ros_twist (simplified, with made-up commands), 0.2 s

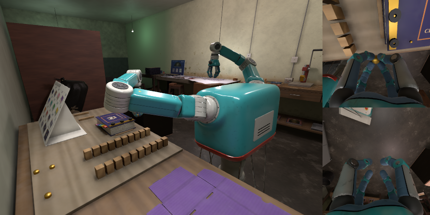R 388 -292 274, 0 -1 -100, 89 -46 0, 28, tips 0 -21 123, 21 0 123, 0 21 124, -21 0 123. L 384 384 110, -1 -1 -100, 75 67 -2, 13, tips 0 12 123, 14 0 123, 0 -14 123, -12 0 123. Base. Camera -369 755 410, 78 -56 -30, -59 -81 -1

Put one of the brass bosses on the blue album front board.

right_twist: {linear: {x: 0.000, y: 0.000, z: 0.000}, angular: {x: 0.00, y: 0.00, z: 0.00}}
right_gripper: {position: 0.028}
right_thumb: {thumb_x: 0.000, thumb_y: 0.000, thumb_z: 0.000}
right_index: {index_x: 0.000, index_y: 0.000, index_z: 0.000}
right_middle: {middle_x: 0.000, middle_y: 0.000, middle_z: 0.000}
right_ring: {ring_x: 0.000, ring_y: 0.000, ring_z: 0.000}
left_twist: {linear: {x: 0.192, y: 0.048, z: 0.032}, angular: {x: 0.00, y: 0.00, z: 0.00}}
left_gripper: {position: 0.000}
left_thumb: {thumb_x: 0.000, thumb_y: 0.000, thumb_z: 0.000}
left_index: {index_x: 0.000, index_y: 0.000, index_z: 0.000}
left_middle: {middle_x: 0.000, middle_y: 0.000, middle_z: 0.000}
left_ring: {ring_x: 0.000, ring_y: 0.000, ring_z: 0.000}
cmd_vel: {linear: {x: 0.000, y: 0.000}, angular: {z: 0.00}}
